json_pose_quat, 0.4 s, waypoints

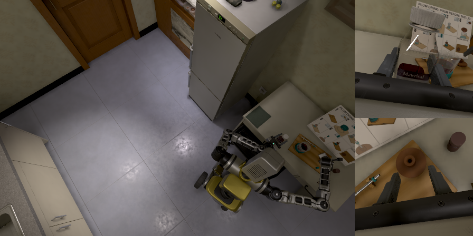R 561 -468 93, 53 -33 -78, -54 -84 0, 54. L 492 -114 133, 91 -42 3, -42 -91 0, 55. Base. Camera -333 283 1679, 27 23 -94, 62 -79 -1
{"right": {"position": [0.561, -0.468, 0.093], "rotation": [0.092, 0.907, -0.263, 0.317], "gripper": 0.054}, "left": {"position": [0.492, -0.114, 0.133], "rotation": [0.152, 0.682, -0.150, 0.700], "gripper": 0.055}, "base": [0.000, 0.000, 0.000]}

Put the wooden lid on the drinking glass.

{"right": {"position": [0.569, -0.470, 0.092], "rotation": [0.091, 0.906, -0.266, 0.317]}, "left": {"rotation": [0.151, 0.682, -0.152, 0.700], "gripper": 0.045}}
